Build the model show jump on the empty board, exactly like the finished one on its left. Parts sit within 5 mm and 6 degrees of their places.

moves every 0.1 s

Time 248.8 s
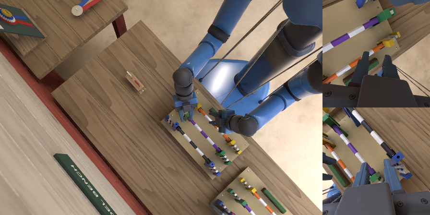C579 R530827306509581443401502487030e565810397 L559834307457586527498470595028e645812334

R489520549500533499500 L482499508500503501500
R488524551501534498500 L467498517499505503500
R487527552501535498500 L455497526499506504500
R486530552500536499500 L452496531499507504500
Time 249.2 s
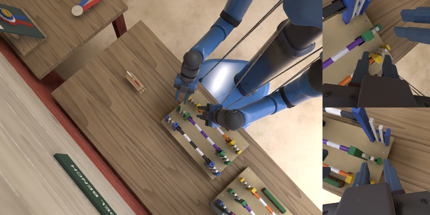C579 R524838329481582446408504539030e580814418 L543833315455585529507471595028e639814327

R486532552500535499500 L453497532499508505500
R485533552501534499500 L453498534499508505500
R485534551501534499500 L453499537499509506500
R486531546500530499500 L452499540499509506500
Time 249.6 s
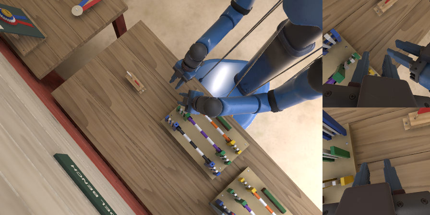C579 R517852351458583462439506579030e592813433 L522833330453582533521474594028e625814322

R488526539500525500500 L450500543499510506500
R491519528501518500500 L450501545499511507500
R494511516501511500500 L451503545499511508500
R497505508 L453505545499512508500
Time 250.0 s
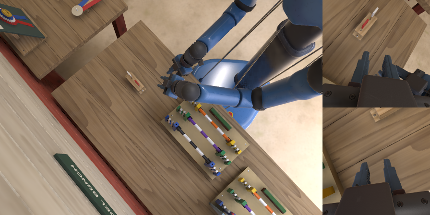C579 R514860362451583473459505591030e597811436 L500834350451578539539479590028e607811324

R499501502500501500500 L454507545498513509500
L454512542497516511500
L457518533497518513500
L470526504497518513500
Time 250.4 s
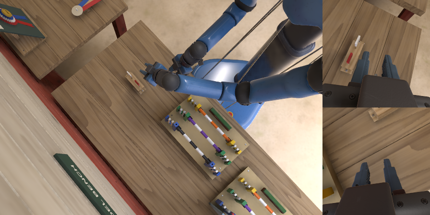C579 R513860362451583473460505591030e597811436 L481840366450572549562491578028e591805328

L484532474497517511500
R501500499 L495530458497512508500
L502524457498506505500
L502518471
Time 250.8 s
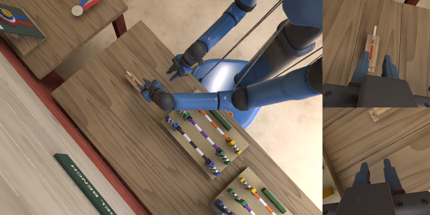C579 R514860362451583473460505591030e597811436 L479852349451568554574500568028e587804322

L499513487
L498507496
hold
hold
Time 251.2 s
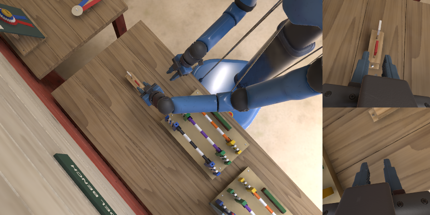C579 R513860362451583473460505591030e597811436 L478855348451569553574500568028e587803321

hold
L496507505
L490514511
L487517515
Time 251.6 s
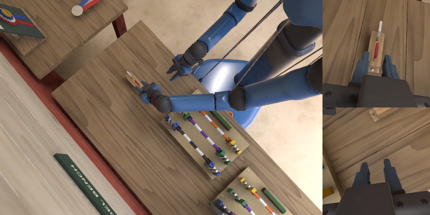C579 R514860362451583473460505591030e597811436 L476859350450568553574500568028e584801322

L486518515
L489516513
L492512510500500500472
L495508506
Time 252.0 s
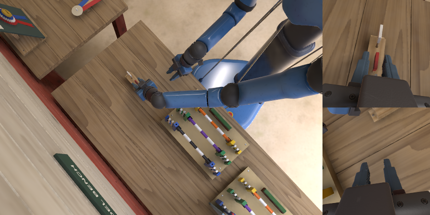C579 R513860362451583473460505591030e597811436 L471866356451569554574500567028e575795324

L498504503
L499501501
hold
hold
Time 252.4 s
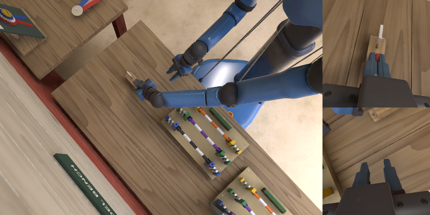C579 R514860362451583473460505591030e597811436 L470866356451569553574500568005e573794324

hold
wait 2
L500496500
L500491500
L500483501
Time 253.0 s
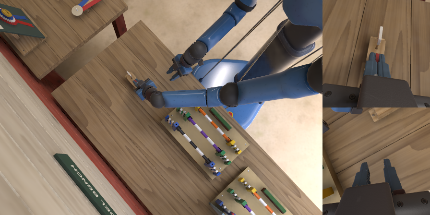C579 R514860362451583473460505591030e597811436 L470864356451569554574500568005e574795324

L501475500
L506465495
L513458488
L522455479503503497500
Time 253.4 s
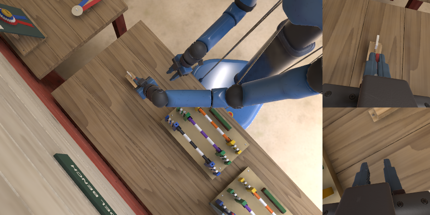C579 R513860362451583473460505591030e597811436 L473850354450569553573501568005e582800323

L529456472505506494500
L533460467506507492500
L536465463506507492500
L536469459504505497500
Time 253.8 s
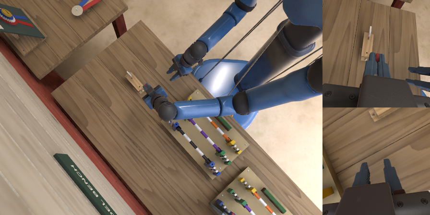C579 R514860362451583473459505591030e597811436 L487832340462569562578488561005e588803316

L536472455502501502500
L535476453499497506500
L534478452497494509500
L533480453497494508500
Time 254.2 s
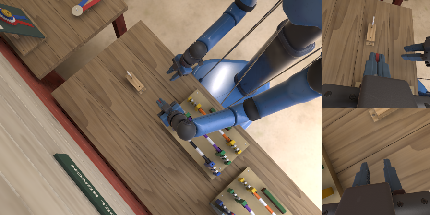C579 R514860362451583473459505591030e597811436 L503821320454566560577495564005e600808312

L531481457498496505500
L525485465
L519491473500500501500
L511498484
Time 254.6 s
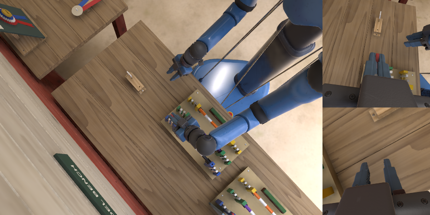C579 R514860362451583473460505591030e597811436 L515814304449565556574500567005e607810309

L505505493
hold
hold
L500500501
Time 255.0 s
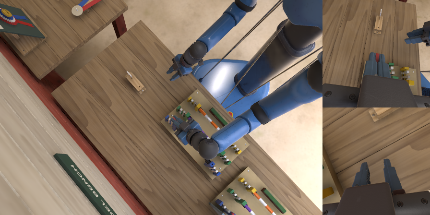C579 R514860362451583473460505591030e597811436 L516816302449564557574500567005e607810309

hold
L500501500
L500503500
L500506500
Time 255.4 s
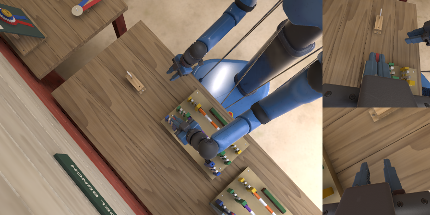C579 R514860362451583473460505591030e597811436 L516817302449564557574500567005e608810309

L500508500
L500507500
L500506500
L500504500
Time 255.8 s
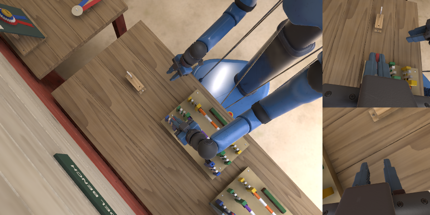C579 R514860362451583473460505591030e597811436 L516820302449564557574500567005e609811309

L500502500
hold
hold
L500503500
L500506500
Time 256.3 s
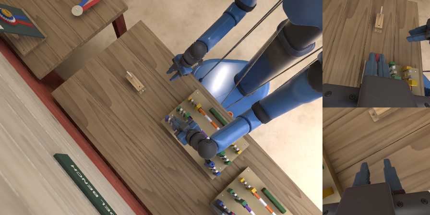C579 R514860362451583473460505591030e597811436 L516821302449564557574500567005e609811310

L500507501
L500506500500500500519
L501504500
hold
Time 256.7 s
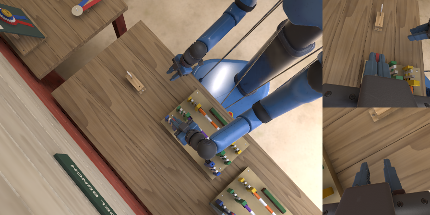C579 R514860362451583473460505591030e597811436 L516823303449564557574500567005e610811310

L500500500
hold
hold
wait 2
R494498499500505500500 L501497499
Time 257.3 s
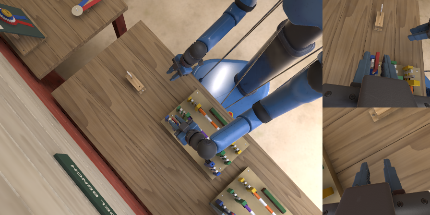C579 R514860362451583473460505591030e597811436 L516823302449564557574500567024e610811310

R487496498501510501500 L503493497
R477494495502518503500 L506486493
R468492493502527505500 L509480490500499500500
R462490492503533506500 L515476482499497502500
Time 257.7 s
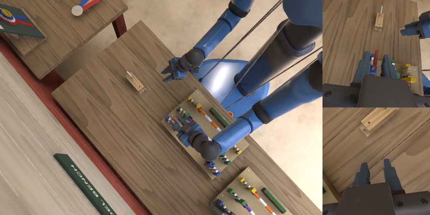C579 R504857360442581490486502599030e588814428 L518818300448564556574500568024e609811309

R460489493503535506500 L522475474497493504536
R460489494503535506500 L532481465496488504500
R461490495503535506500 L540489459497485504500
R462492496503534506500 L543494457498482503500
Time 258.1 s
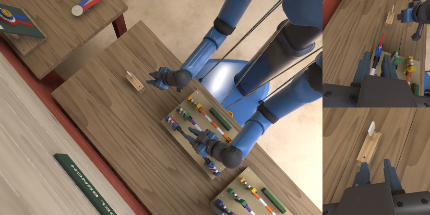C579 R486853357439575526538499592030e570812405 L532809285436564543561508579029e617812310

R463495498503532506500 L544497457498481502500
R467500501502526505500 L544499456498480501500
R472505505501519503500 L544500455499480501500
R482508507501510501500 L544500455499480501500
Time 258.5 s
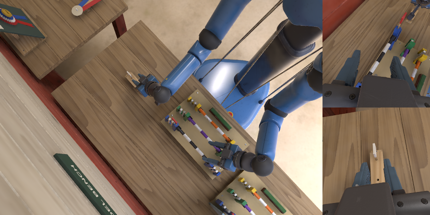C579 R471853357450569551571500570030e553803387 L552808266425563521535511593060e626814315

R490507506500504501500 L545501456499480501500
R497504504 L547501456500480501500
R499501501500500500500 L547501455500481501500
L547502455500482501500
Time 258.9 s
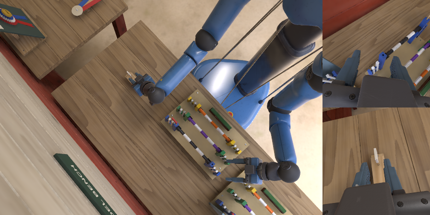C579 R469855359451569554574500567030e550802386 L572808247421561498507512599060e629814316

R500500500 L546502455500483501500
L540502460500485501500
L534502467500488500500
L525501477500492500500
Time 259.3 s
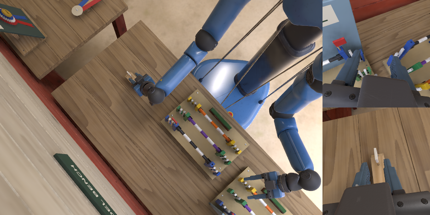C579 R469855359451569554574500567030e550802386 L590809230422560481485512598060e631813311

L515500486500495500500
L506500493500497500500
hold
L500500500
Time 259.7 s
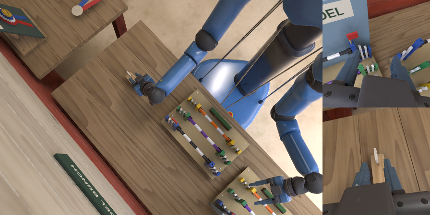C579 R469855359451569554574500567030e550802386 L594809226423560477480512597060e632813309

hold
R499501501
R495506505
R491513510
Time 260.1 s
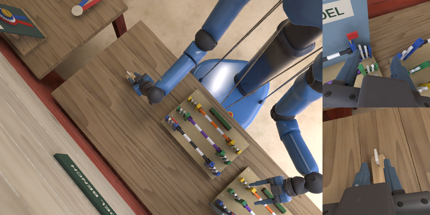C579 R467857360451569554574500567030e550802386 L594809226423560477480512597060e632813309

R488518514
R487519515
R488516513
R491512510500500500470
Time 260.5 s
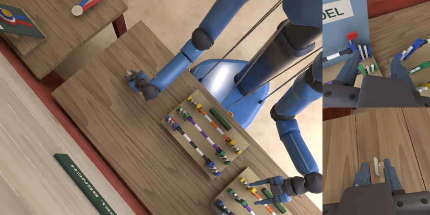C579 R462865366451569554574500567030e546800387 L594809227423560477480512597060e632813309

R495507506
R498503503
hold
R500501501
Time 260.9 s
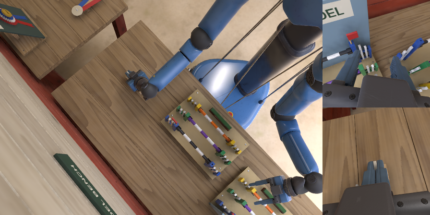C579 R461866367451569554574500567005e545800387 L594809226423560477480512597060e632813309

hold
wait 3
R500497500
R500491501
R499482501
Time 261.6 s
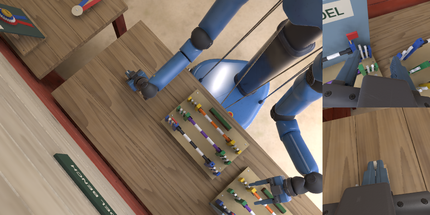C579 R460864368451569554574500567005e546801387 L594809226423560477480512597060e632813309

R499475498498498501500
R500470485493491504500
R502468470488483506500
R506468458486477506500
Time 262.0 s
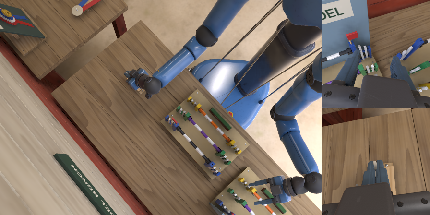C579 R461852361442571539564511576005e553805393 L594809227423560477480512597060e632813309

R509469451488472505500
R512470447491469505500
R514471445493467505500
R517472444494467505500
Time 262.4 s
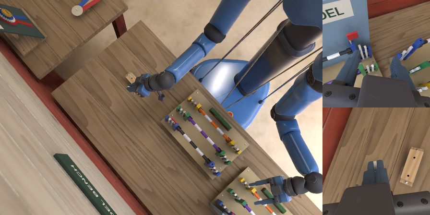C579 R466839338428570498523527594005e561809398 L594809227423560477480512597060e632813309

R521472445496467505500
R525473445498466506500
R527475445500467507500
R530476446500468508500
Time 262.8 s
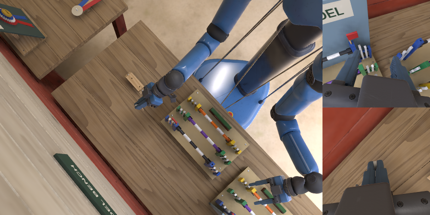C579 R477827314433563460473529592005e564810398 L594809227423560477480512597060e632813309

R533477447501468509500
R536479448502467509500
R539481449502468509500
R542483451502468509500
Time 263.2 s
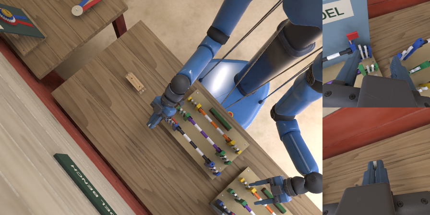C579 R493817292451556433430521568005e564809394 L594809227423560477480512597060e632813309

R545485453503468510500
R547487455503468510500
R549489458503467509500
R552491461503466509500
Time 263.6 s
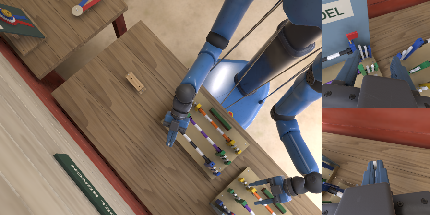C579 R514811272479553418404506528005e563806386 L594809227423560477480512597060e632813309

R554493464503466508500
R556497467504466507500
R557500471504465506500
R557503475504465504500
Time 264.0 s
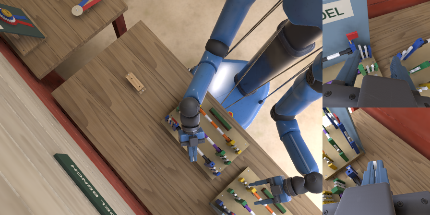C579 R538809258516557419403494477005e561800375 L594809227423560477480512597060e632813309

R556506479505466502500
R549510485506471500500
R538513491507478498500
R523513497506486498500
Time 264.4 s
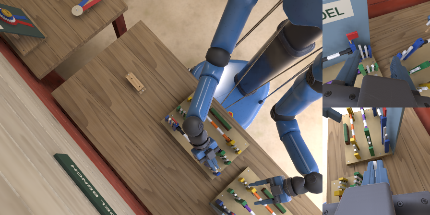C579 R559813251547562437422496438005e560790362 L594809226423560477480512597060e632813309

R510509500504493498500
R503505501
hold
hold
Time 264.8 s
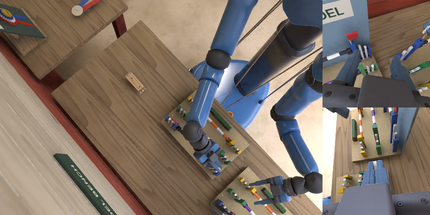C579 R562816251552564443426500433005e559788359 L594809227423560477480512597060e632813309

hold
R500503500
R500506500
R500507501
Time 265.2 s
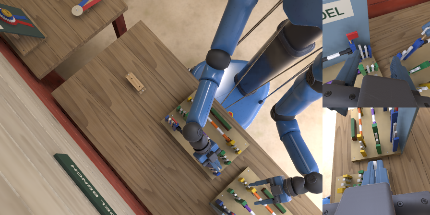C579 R562817251552564443426500433005e559788359 L594809226423560477480512597060e632813309

R500507501
R500506500
R500504500
hold
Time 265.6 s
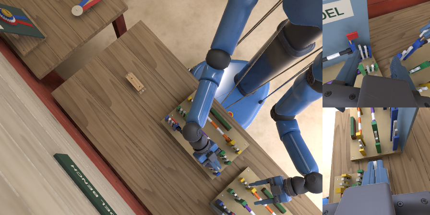C579 R562820251552564443426500433005e559788360 L594809227423560477480512597060e632813309

hold
hold
R500503500
R500506500
R500506500
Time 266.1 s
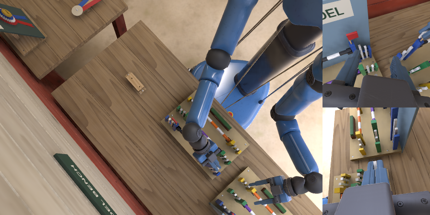C579 R562822251552564443426500433005e559788360 L594809227423560477480512597060e632813309

R500505500500500500519
R500504500
hold
hold
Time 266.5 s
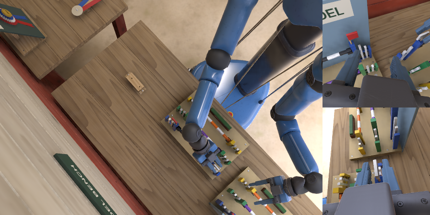C579 R562823251552564443426500433024e559788360 L594809226423560477480512597060e632813309

R500500501
hold
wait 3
R499496501
R498492503
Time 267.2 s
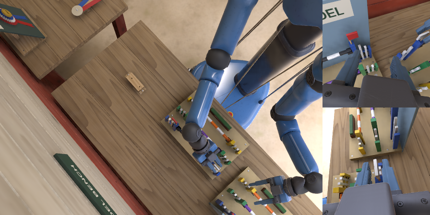C579 R562822251552564443426500433024e559788360 L594809226423560477480512597060e632813309

R495487507
R491481510
R482475515499501501500
R473472521498502503540
